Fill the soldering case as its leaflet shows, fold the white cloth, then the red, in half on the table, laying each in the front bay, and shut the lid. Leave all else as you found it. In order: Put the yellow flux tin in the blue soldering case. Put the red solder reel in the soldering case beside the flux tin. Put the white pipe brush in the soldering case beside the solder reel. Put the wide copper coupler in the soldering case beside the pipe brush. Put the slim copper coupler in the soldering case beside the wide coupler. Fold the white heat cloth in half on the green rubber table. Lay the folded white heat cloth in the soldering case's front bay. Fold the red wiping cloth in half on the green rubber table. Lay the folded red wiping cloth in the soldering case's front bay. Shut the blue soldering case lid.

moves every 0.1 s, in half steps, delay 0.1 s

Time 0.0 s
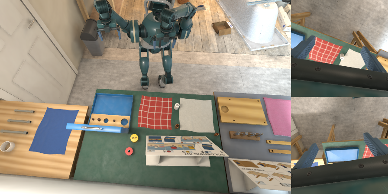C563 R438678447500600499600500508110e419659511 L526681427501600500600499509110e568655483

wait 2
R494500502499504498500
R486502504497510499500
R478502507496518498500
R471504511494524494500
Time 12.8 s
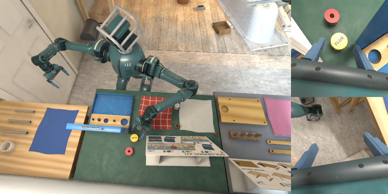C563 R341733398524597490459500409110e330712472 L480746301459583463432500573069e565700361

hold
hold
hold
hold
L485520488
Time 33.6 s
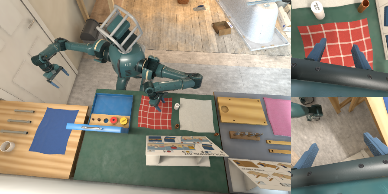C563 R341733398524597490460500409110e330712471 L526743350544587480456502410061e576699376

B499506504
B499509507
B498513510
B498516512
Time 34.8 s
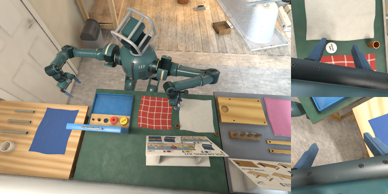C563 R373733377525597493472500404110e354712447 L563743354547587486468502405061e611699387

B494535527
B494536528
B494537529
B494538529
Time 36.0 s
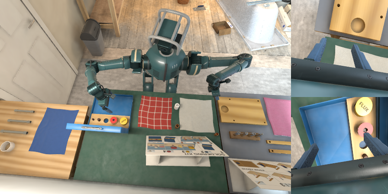C563 R444733349526597500498500400110e408712411 L634743375549587498493502400061e671699420

B495532525
B495530523
B496528521
B496526519
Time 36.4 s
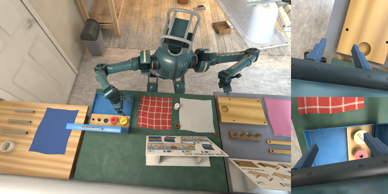C563 R465733344526597502505500400110e424712404 L652743385549587502501502400061e686699432

B497523518
B497520516
B497518514
B498515511
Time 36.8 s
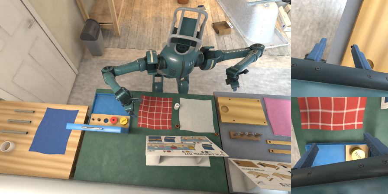C563 R480733341526597503511500401110e435712399 L665743392548587505506502400061e696699440

B498512509
B499509507
B499506505
hold
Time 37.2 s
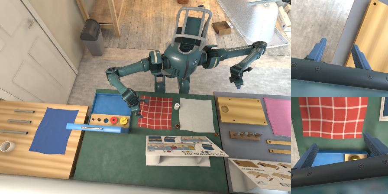C563 R488733341526597504513500401110e441712397 L671743396548587506509502400061e700699445

hold
hold
hold
hold
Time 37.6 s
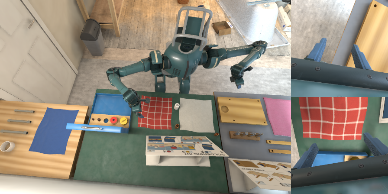C563 R488733341526597504513500401110e441712397 L672743397548587506509502400061e700699445

R519502504499512498460 L498498489511522507468
R539504509496526498460 L495496482522542512500e502508489
R544506510495534496460 L496494479526550514500e505516485
R541506509495538496461 L498496478526552514500e503514486
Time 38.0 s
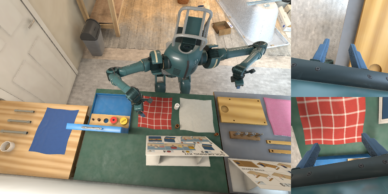C563 R495733342527596497497498400092e440712399 L671742393543590506483515403038e701700443

R541506509495540496500 L495494477524554516500e504514488
R545506507495540496500 L495494477522554517500e502508489
R546506509497540495500 L496494479520554516500e501502494
R547508511497540495500 L496494479518556517500
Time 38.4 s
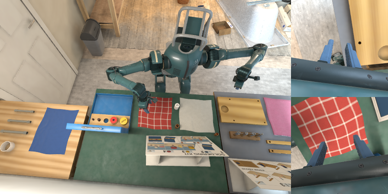C563 R505735344527595485467495406062e440712399 L670741388534594507444526422029e701702440

R545508512495540496500 L496494479517556515500
R546506509495540496500 L498494478515554516500
R546506509495540496500 L496494479513554518500
R544508510495538496500 L496496479512556516500
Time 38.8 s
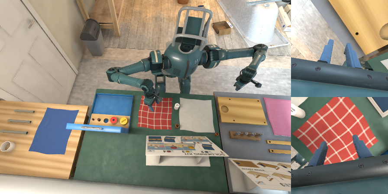C563 R515736346523594474440493421062e442711396 L669739383524597506414524455029e701702439

R542508511495538496500 L496494479510556515500
R544508510495540496500 L497494481509556518500
R544506510495540496500 L499494479506558517500
R542506511495540496500e530474457 L499494479506558517500
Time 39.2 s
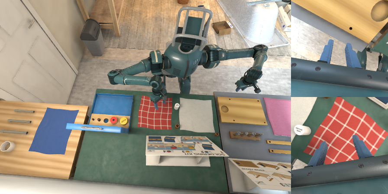C563 R525738348517592464419492442062e446708387 L668738379514599505401514498029e701702438

R542508511495540496500 L499492479503558517500
R541508509495540496500 L499492479501558516500e500498500
R541506509497540495500 L500494481499556517500e499496503
R541506512495540496500 L503494482498556515500
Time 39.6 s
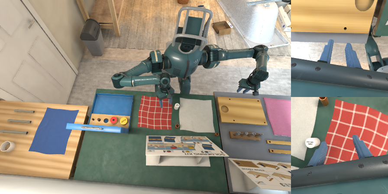C563 R535739350507590457405493470062e456702376 L668737374502600503408500540029e701701437

R541508512495540496500 L503494482496556517500
R542506511494540494500 L503492482494558516500
R542506511494540494500 L503492482491558515500
R541506512495540496500e581468463 L504492481491558515500
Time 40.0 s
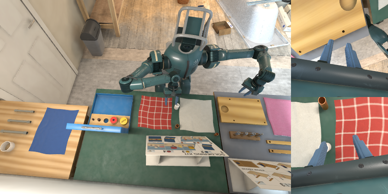C563 R544741353497588453400496500062e472696365 L668735370490600501434493575029e701702437

R537508510495540496500e578456477 L505492482488558515500
R532510510495540496500e571456486 L506494484486556516500
R532516510498534497500e567462491 L508492483484554515500
R531522509498524497500e561470495 L506492484484550512500
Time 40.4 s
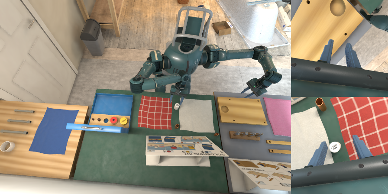C563 R552743355485587453404499528062e489687361 L670733366478598498473496596029e701704437

R519516507499512498500e537482498 L504496491488532507500
R505506504
hold
hold
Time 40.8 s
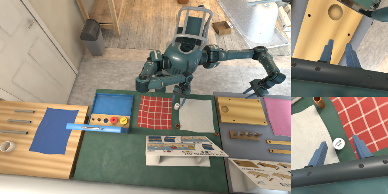C563 R555746356483587453406500533062e493684361 L670733365474597496487500599029e701704437

R505524497500500500486
R508544495
R505542497
R502532499
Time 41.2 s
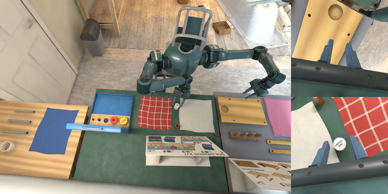C563 R556752355483587453406500534048e496688359 L670733365474597496486500599029e701704437

R500528500
R500526500
R500516500
hold
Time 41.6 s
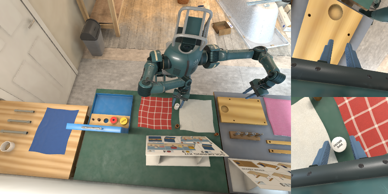C563 R556758355483587453406500534048e497691357 L670733365474597496486500599029e701704437

hold
R500500500500500500479
hold
hold
hold
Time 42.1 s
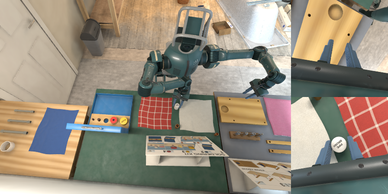C563 R556758355483587453406500533033e497691357 L670733365474597496486500599029e701704437

hold
hold
R500500500500500500492
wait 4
R500466500
R497432499
R483416496
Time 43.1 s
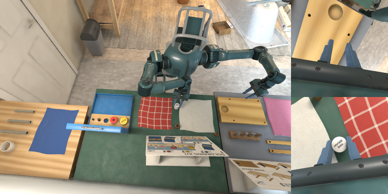C563 R556753355483587453406500533033e495687359 L670733365474597496486500599029e701704437

R464418492500502500500e446464534
R435444487
R408476482500504500500
R396494481500504500500
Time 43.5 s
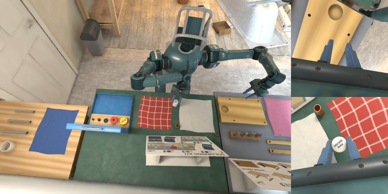C563 R545738353483587453406500534033e477685367 L670733365474597496486500599029e701704437

R395500479500504500500
R396500481498504501500
R396500481498506501500e408546575
R397500480e418550580
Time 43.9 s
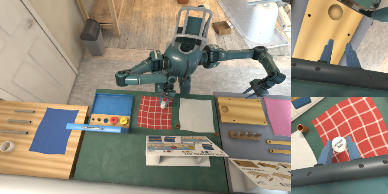C563 R521738349482587453407501537033e454695382 L670733365474597496486500599029e701704437

R396500478500504500500e427556584
R396500478500504500500e441558582
R396498478500504500500e451554583
R396498478500504500500
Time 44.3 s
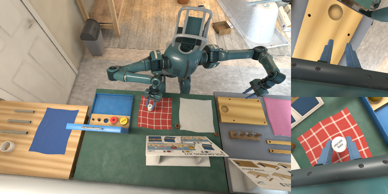C563 R498738344480587454408501540033e440708401 L670733365474597496486500599029e701704437

R396500478498504501500
R396500478499504503500
R395498476498504501500
R395498476498506501500
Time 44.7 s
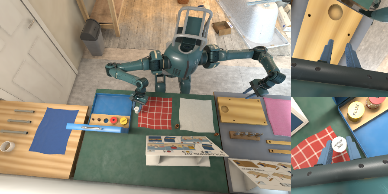C563 R474738340479587455410500543033e435718415 L670733365474597496486500599029e701704437

R395498476
R395498476500504500500
R395500476500504500500
R395498476498504501500e501514513
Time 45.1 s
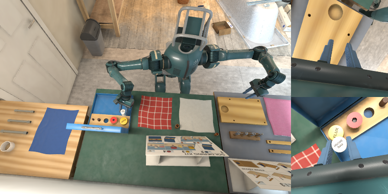C563 R450738335478587456411500546033e434721422 L670733365474597496486500599029e701704437

R396500478498504501500
R403512478498504501500
R416526480498504501500
R447544486
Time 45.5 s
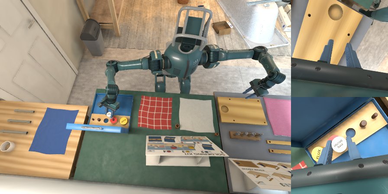C563 R428741331476587457413500548033e434723424 L670733365474597496486500599029e701704437

R479552492
R496536498
R502512499
hold
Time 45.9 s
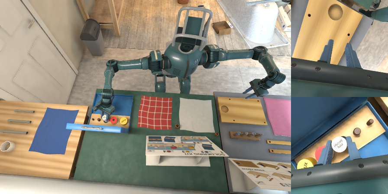C563 R423749330475587456413500549033e434724426 L670733365474597496486500599029e701704437

hold
hold
hold
R493512497
R487522494
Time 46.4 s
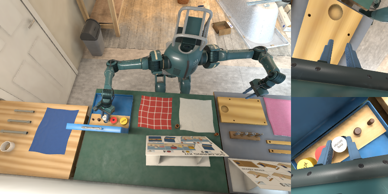C563 R423749330475586456413500549033e434724426 L670733365474597496486500599029e701704437

R491522496
R497516499
R500516500
R500520500
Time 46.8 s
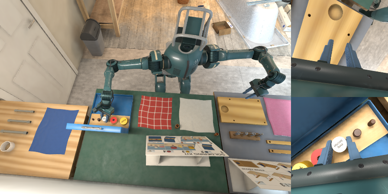C563 R421753329475586456413500549033e434724426 L670733365474597496486500599029e701704437

R500520500
R500516500e501508502
R500510500
hold
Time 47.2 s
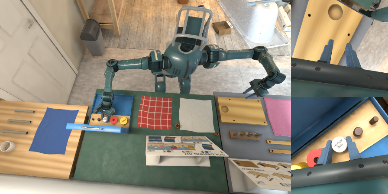C563 R421757329475586456413500549033e434725427 L670733365474597496486500599029e701704437

hold
R500504500501500497510
R500504500501500497507
hold
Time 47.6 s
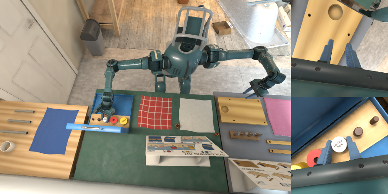C563 R421758329476587456413500549042e434725427 L670733365474597496486500599029e701704437

hold
R500486500
R500464500
R511444498501500502513
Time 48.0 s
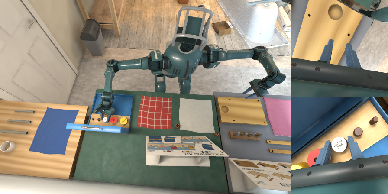C563 R421754329476587456413501549040e434724426 L670733365474597496486500599029e701704437

R531430497
R559440496
R584470494500498500500
R599494492500496500500
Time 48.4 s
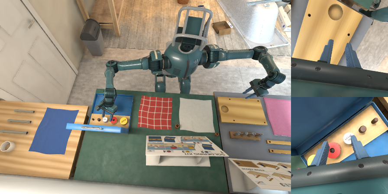C563 R433743328476587456413500548053e434721421 L670733365474597496486500599029e701704437

R605502490500496500500
R606502492500496500500
R604502493502496499500
R604502493502496499500
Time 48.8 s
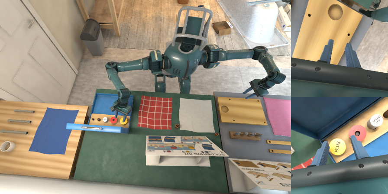C563 R457743326477586455411500546053e435717414 L670733365474597496486500599029e701704437

R604502493500496500500
R606502492500496500500e521466439
R603502491502496499500e526458436
R603500491502496499500e531462433
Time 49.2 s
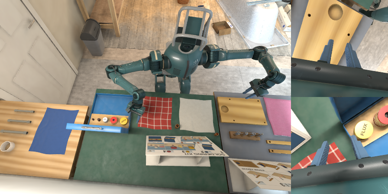C563 R480743324478586455410500543053e440710400 L670733365474597496486500599029e701704437

R604502493500496500500e538468429
R603502491500496500500e545464429
R603500491499496498500
R603500491499496498500
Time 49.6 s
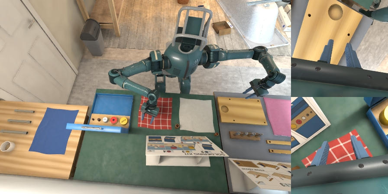C563 R503743321479586454409500541053e450702384 L670733365474597496486500599029e701704437

R603502491502494499500
R605502490
R605500490500496500500e580472440
R605500490e585472447
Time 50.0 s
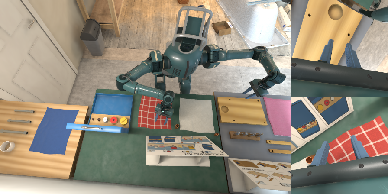C563 R527744319481587454407500538053e466696369 L670733365474597496486500599029e701704437

R604500489500496500500
R598508490500496500500
R587522492499496498500
R561524495
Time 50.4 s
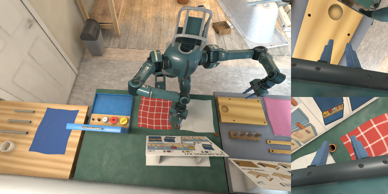C563 R549746317482587454407500536053e485694359 L670733365474597496486500599029e701704437

R527512497
hold
hold
R500500500500498500500
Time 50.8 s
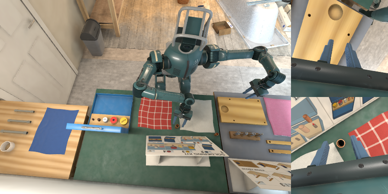C563 R552747317483587453406500535053e488695358 L670733365474597496486500599029e701704437

R500500500
hold
R499514498
R499540498
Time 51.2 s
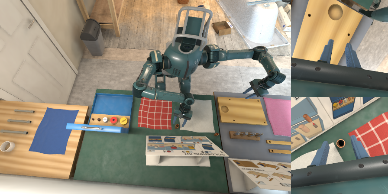C563 R552748317483587453406500535053e488695358 L670733365474597496486500599029e701704437

R499552498500500500486
R501544497
R502534499e507508496
R501530502
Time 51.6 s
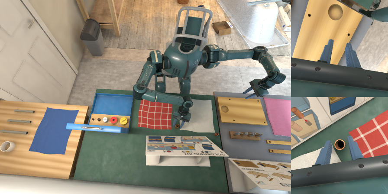C563 R552758316483587453406500535039e489699357 L670733365474597496486500599029e701704437

R499522503
R498512501
hold
hold
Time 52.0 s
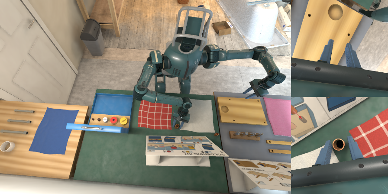C563 R552761317483587453406500535039e489700356 L670733365474597496486500599029e701704437

R500500500500500500479
hold
hold
hold
hold
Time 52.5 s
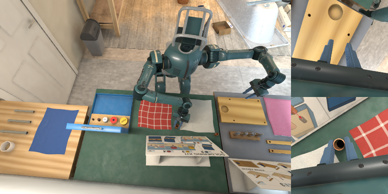C563 R552761317483586453406500535024e489700356 L670733365474597496486500599029e701704437

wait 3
R500468500
R499436498
R488416500
R472414504
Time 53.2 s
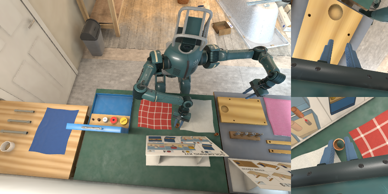C563 R552752316483587453406500534024e487696358 L670733365474597496486500599029e701704437

R442438509500502500500
R413470512500504500500 L500500500
R400490514500504500500
R398498515501504502500e416510551
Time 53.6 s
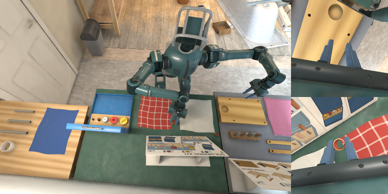C563 R537741319483587453407501536024e472694366 L670733365474597496486500599029e701704437

R399500516501504502500e419514556
R399500516500504500500e423522561
R398502515500504500500e427528565
R398502515501504502500e432532569
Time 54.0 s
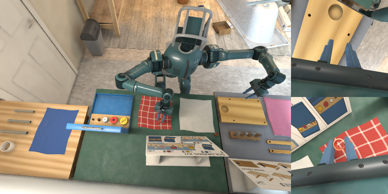C563 R514741322481587454408501539024e454699380 L670733365474597496486500599029e701704437

R400500514501504502500e441532571
R400498514500504500500
R400500514500504500500
R397500513500504500500
